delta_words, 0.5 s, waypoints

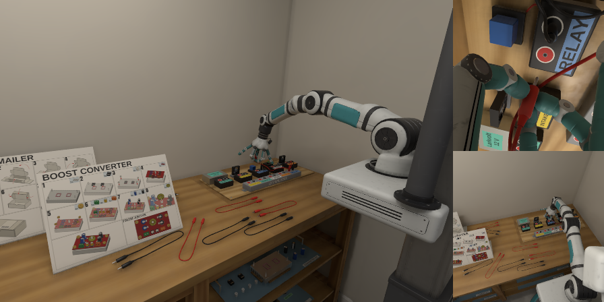R 194 469 1415, -20 98 5, -13 3 -99, 10, tips 0 -12 132, 104 -33 137, 7 11 133, -7 10 132, -103 -34 138. Base. Camera 570, 1 28 96, 100 -4 0

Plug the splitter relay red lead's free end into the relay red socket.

R down 30 tipaway 0 close 3t500501499i503499497m499498499r501499499l500500500 B500500500
